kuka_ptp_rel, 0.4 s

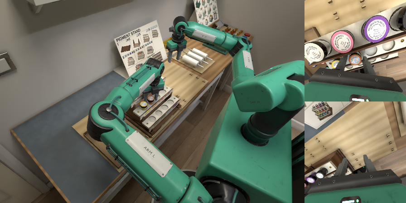R joints 108 77 -91 106 -82 105 -119, 497 -480 220, -1 0 -100, -52 -86 0, 52. L joints 103 -6 -97 84 104 -83 48, 486 -183 139, 0 1 -100, -66 -75 0, 48. Torso joints 542. Camera 217 407 832, 27 -62 -74, -87 -48 8

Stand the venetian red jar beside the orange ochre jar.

R: PTP_REL {A1 0.04, A2 0.01, A3 0.02, A4 0.06, A5 0.02, A6 0.04, A7 0.05}
L: PTP_REL {A1 3.00, A2 0.73, A3 2.22, A4 -0.35, A5 2.72, A6 -2.47, A7 -0.76}
